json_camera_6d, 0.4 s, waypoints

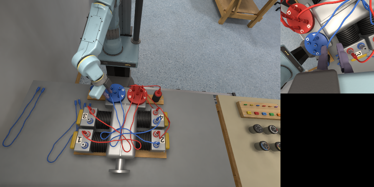R -153 -8 657, 27 56 79, -36 81 -46, 21. Base. Camera 883, 10 -46 -88
{"arm": {"position": [-0.153, -0.008, 0.657], "rotation": [0.895, 0.162, -0.416, -0.359, 0.815, -0.455], "gripper": 0.021}, "base": [0.000, 0.000, 0.000]}

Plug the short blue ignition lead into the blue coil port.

{"arm": {"position": [-0.267, -0.030, 0.697], "rotation": [0.914, 0.283, -0.291, -0.392, 0.800, -0.453], "gripper": 0.021}, "base": [0.000, 0.000, 0.000]}
